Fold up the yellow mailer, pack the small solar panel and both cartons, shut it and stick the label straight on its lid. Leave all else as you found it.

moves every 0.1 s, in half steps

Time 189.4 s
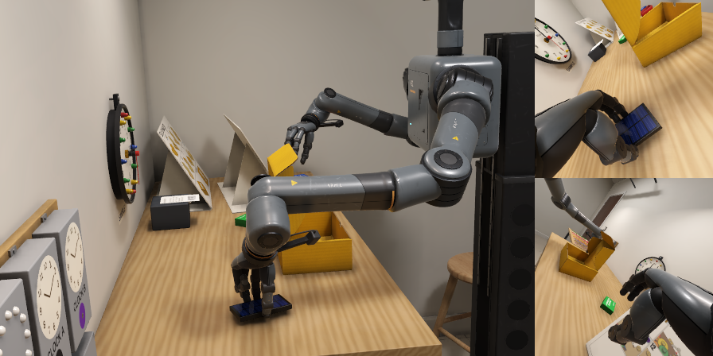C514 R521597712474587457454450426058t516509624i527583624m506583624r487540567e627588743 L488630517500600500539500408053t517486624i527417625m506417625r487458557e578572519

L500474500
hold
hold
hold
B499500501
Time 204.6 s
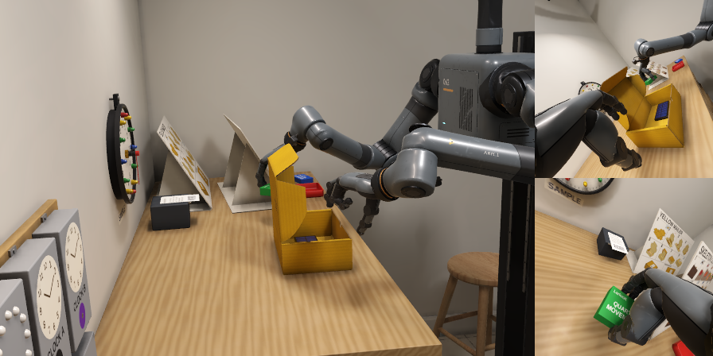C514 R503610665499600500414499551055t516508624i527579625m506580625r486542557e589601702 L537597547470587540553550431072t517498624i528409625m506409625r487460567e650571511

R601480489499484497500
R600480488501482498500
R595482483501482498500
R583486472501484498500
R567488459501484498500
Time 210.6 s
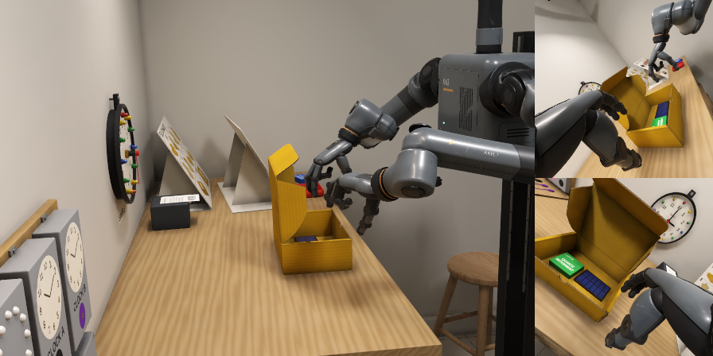C514 R536606636501600496401500485077t517500624i528593625m506593625r487540567e582582727 L537597547470586540553550431072t517498624i528409625m506409625r487460567e650571511

R495504606498494499500
R493504605498494499500
R492502603498496499500e603496558
R491502602497496501500e620544522
R490506606e613528518
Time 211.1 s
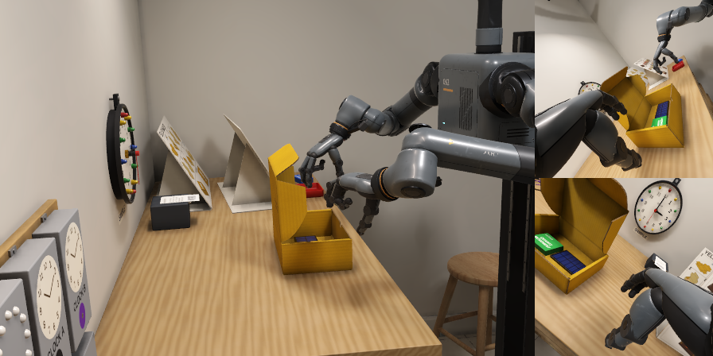C514 R535606664502600493402501479077t517500624i528593625m506593625r487540567e609579746 L537597547470586540553550431072t517498624i528409625m506409625r487460567e650571511

R491506609500496500500e594486528
R492506607500496500500
R490506606498496499500
R490504606498496499500
R491504604500496500500
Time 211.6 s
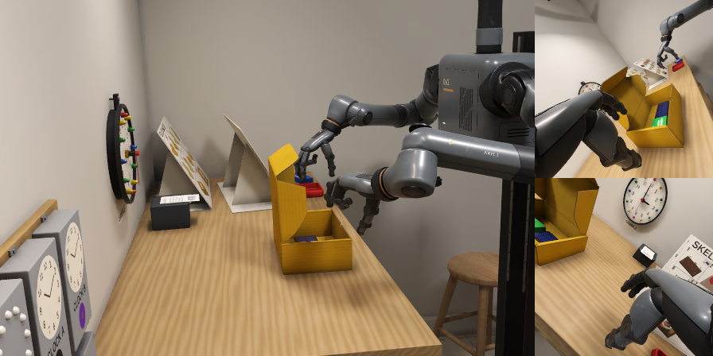C514 R533608694503600491403501475077t517500624i528593625m506593625r487540567e631572753 L537597547470586540553550431072t517498624i528409625m506409625r487460567e650571511

R491504604500496500500
R491504606498496499500
R492506607498496499500
R493506605498496499500
R491506604498494499500
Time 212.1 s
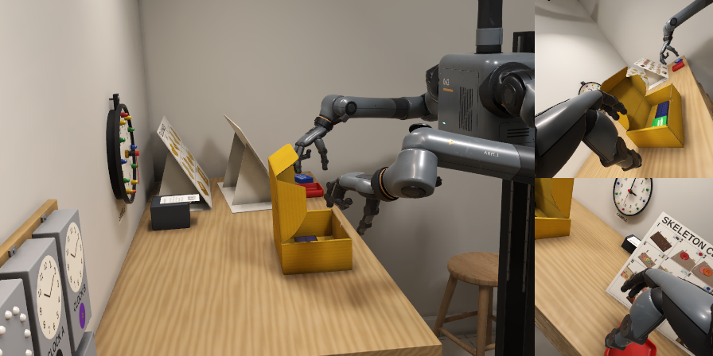C514 R531609723504599488404500471077t517500624i528593625m506593625r487540567e640568754 L537597547470586540553550431072t517498624i528409625m506409625r487460567e650571511

R491506604
R491504604501496498500
R491504604499494497500
R493506605498494499500
R493506605500496500500
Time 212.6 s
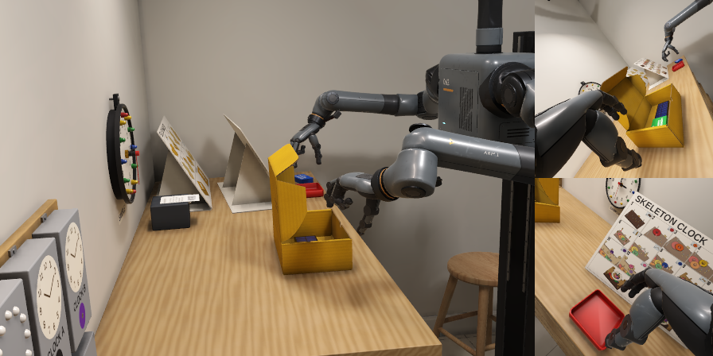C514 R529610752505599486406500465077t517500624i528593625m506593625r487540567e636567754 L537597547470587540553550431072t517498624i528409625m506409625r487460567e650571511

R491506604500496500500
R491504604498494499500
R491506604499494497500
R491508604499496497500
R494516592498496499500
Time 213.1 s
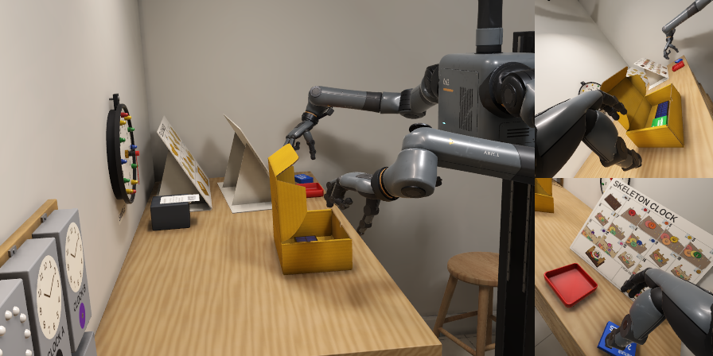C514 R527611780507599484408500461077t517500624i528593625m506593625r487540567e621565755 L537597547470587540553550431072t517498624i528409625m506409625r487460567e650571511

R494528574500496500500
R499552545
R499566518
R500548504
hold
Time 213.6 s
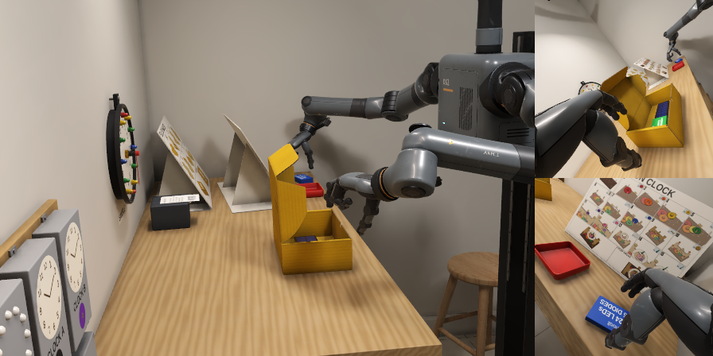C514 R526623791507598483409499459077t517500624i528593625m506593625r487540567e608566752 L537597547470587540553550431072t517498624i528409625m506409625r487460567e650571511

hold
R503500499
hold
R500506500
R501528489500498500500
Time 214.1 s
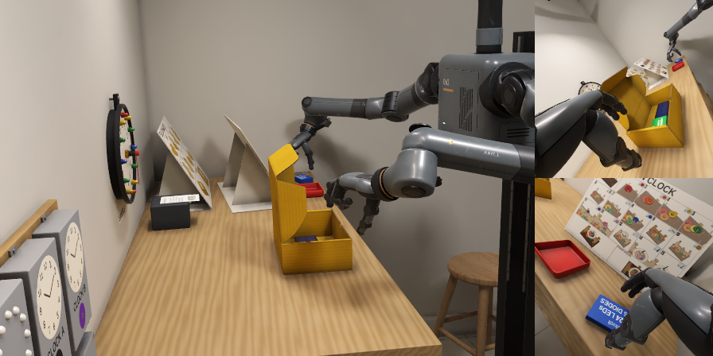C514 R526624791507598484409499459077t517500624i528593625m506593625r487540567e608567752 L537597547470587540553550431072t517498624i528409625m506409625r487460567e650571511

R501550480500494500500
R503550486
R501536494
R502520501
Rt500503500i500497500m500495501
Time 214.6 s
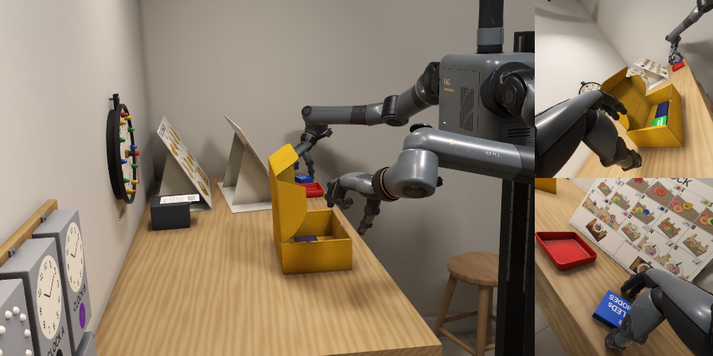C514 R526632788505599484410498457077t517500624i528593625m506592624r487540567e607570750 L537597546469586540553550432072t517498624i528409625m506409625r487460567e650571511

R502518501m500494501
Rt500503500
Rt500504500i500497500m500494501
hold
Rt500504500i500497500
Rt500505500i500497500
R507518504
Rt500505500i500497500 L497498505
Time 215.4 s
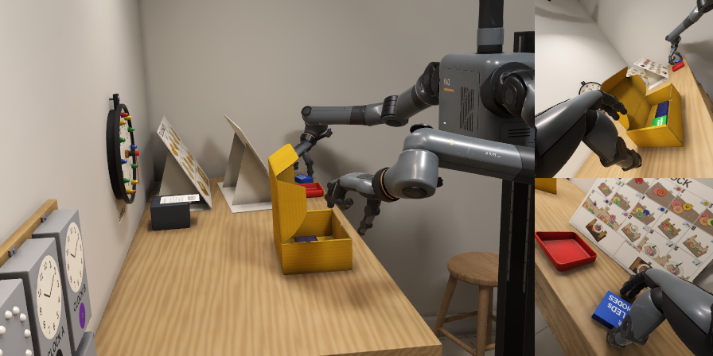C514 R526632788505599484410497457067t517505624i527586625m506590624r487540567e607571750 L537597546469586540553550432072t517498624i528409625m506409625r487460567e650571511

Rt500505500i500497500m500499501
Rt500505500i500497500
Rt500505500i500496500m500499501
Rt500505500i500496500m500499501 L496500503
R502518501t500505500i500496500m500499501 L497500501
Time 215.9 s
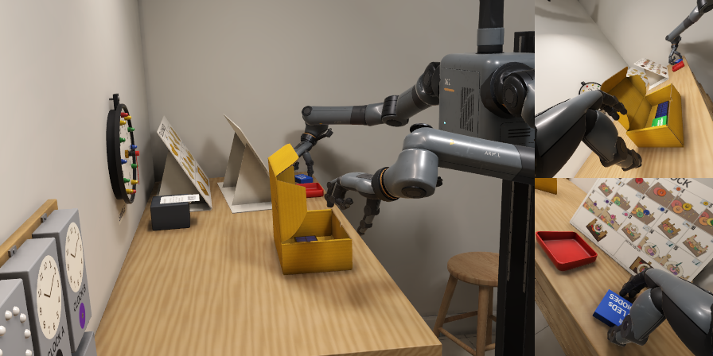C514 R526632788505599484410498457062t517508623i527580625m506592624r487540567e607571750 L537597546469586540553550432072t517498624i528409625m506409625r487460567e650571511

Rt500505500i500495500
Rt500505500i500495499
R504518502t500505500i499494499
Rt500505500i499495500
Rt500501500i500501500
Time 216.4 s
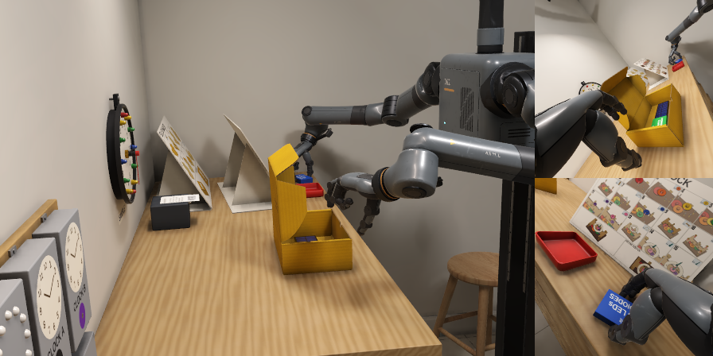C514 R526632788505599484410498457057t517510623i526575625m506592623r487540567e607571750 L537597546469586540553550432072t517498624i528409625m506409625r487460567e650571511

Rt500505500i500499500m500497501r500500499
Rt500509500i500497500m500495501r500500497
Rt500512499i500495499m500494500
Rm500494501r500500497
Rt501511499i500494499m500493501r500500497
Rm500493501r500500497
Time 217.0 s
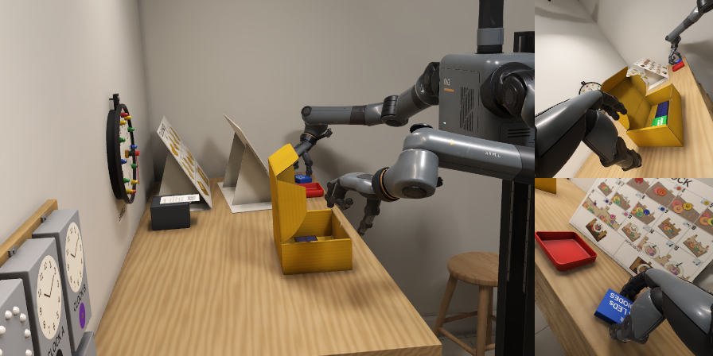C514 R526632788505599484410498457053t516513623i526575625m506590623r487540562e606571750 L537597546469586540553550432072t517498624i528409625m506409625r487460567e650571511

hold
Ri499492499m500493501r500500497
R505512503 L497500505
R504502502
R502498501t502510500r500501498
R502498501t502511499i499491498
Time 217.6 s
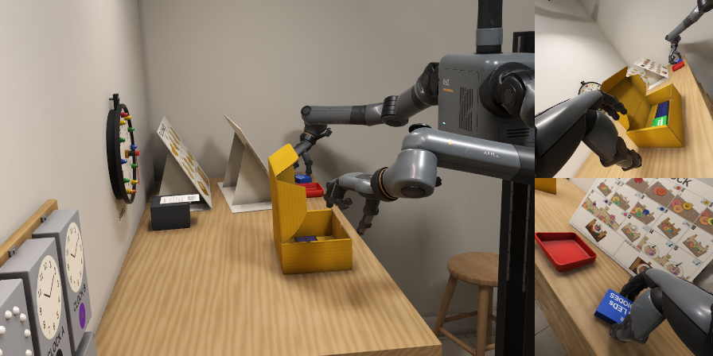C514 R525632788506599484410498457050t516514623i526575625m506585624r487541558e607570750 L537597547470587540553550431072t517498624i528409625m506409625r487460567e650571511

hold
R500500500i499490498m500500499r500502499 L501500498
R498500499
Rt502509499m500499500
hold
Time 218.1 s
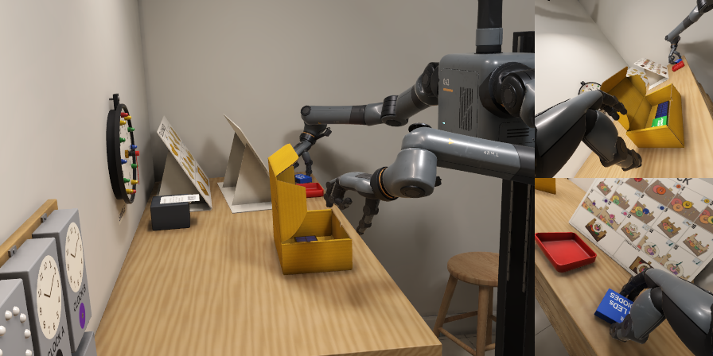C514 R526632788507598484410499457049t516514623i526575625m506583624r486543556e607570750 L537597547470587540553550431072t517498624i528409625m506409625r487460567e650571511

R500498500
R500496500
R500496500
hold
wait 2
R500494500
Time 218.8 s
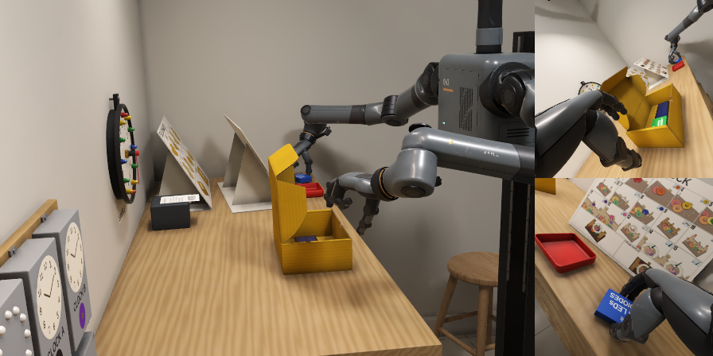C514 R526631788507598484410500457048t517514623i526575625m506582624r486543556e607570750 L537597547470587540553550431072t517498624i528409625m506409625r487460567e650571511

R500484500
R500472500
R500466500
R500472500
hold
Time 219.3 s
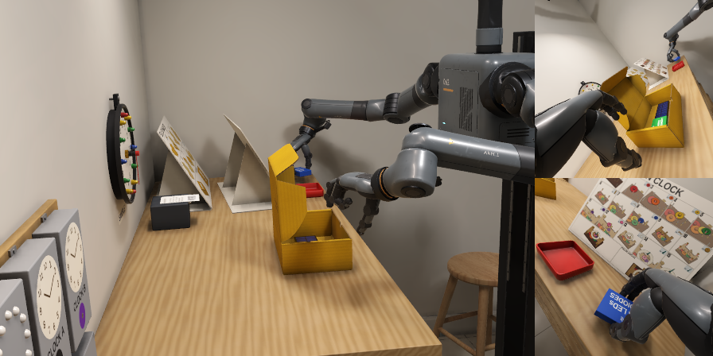C514 R526624788507599484410500457048t517514623i526575625m506582624r486543556e609568752 L537597547470587540553550431072t517498624i528409625m506409625r487460567e650571511

hold
R500500500
hold
R499476493e513488509
R500438479
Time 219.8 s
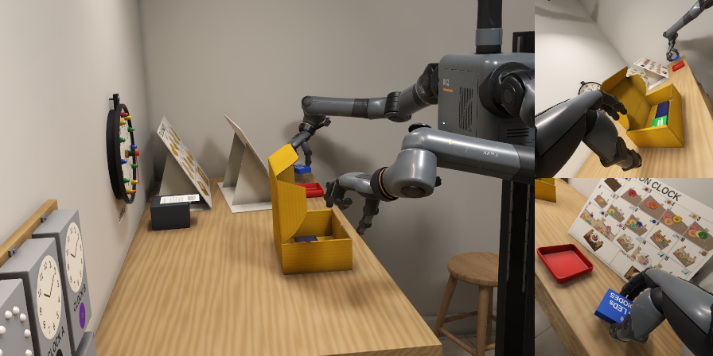C514 R525620787507599484410500457048t517514623i526575625m506582624r486543556e610567753 L537597547470587540553550431072t517498624i528409625m506409625r487460567e650571511

R502428458500502500500
R507450431500504500500
R508474409498506499500
R508488397498506499500
R507494395498506499500
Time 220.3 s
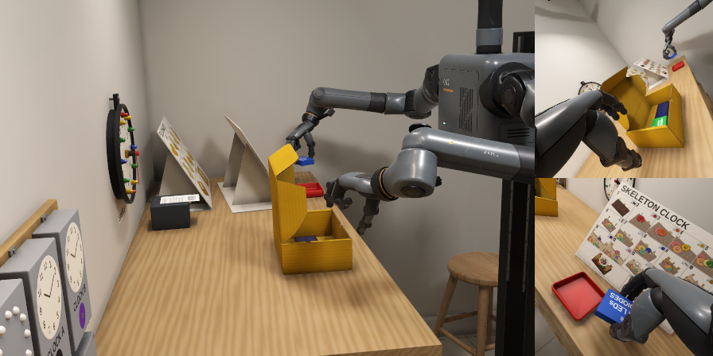C514 R527610765507599485408501461048t517514623i526575625m506582624r486543556e627566755 L537597547470587540553550431072t517498624i528409625m506409625r487460567e650571511

R508494393497506501500
R509494391497506501500e542500498
R509494391499506502500
R507494390500506500500
R506494392498506499500
